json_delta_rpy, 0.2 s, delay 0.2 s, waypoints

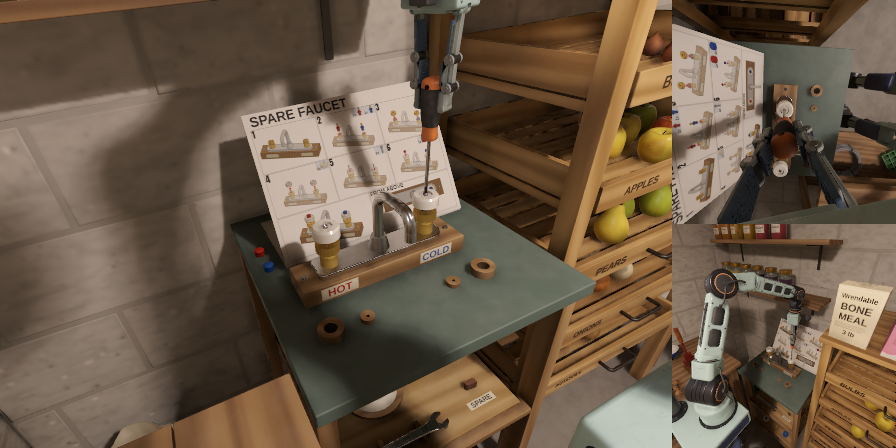R 533 -39 301, 1 2 -100, -95 -31 -1, 31. Base. Camera 24 357 474, 78 -32 -54, -43 -90 -8

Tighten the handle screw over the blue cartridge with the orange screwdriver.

{"arm": {"position": {"x": -3.6, "y": 1.7, "z": -2.0}, "rotation": {"roll": -0.1, "pitch": -0.4, "yaw": -53.8}, "grip": 0.00}, "base": {"forward": 0.0, "left": -0.1, "turn_left": 0.0}}
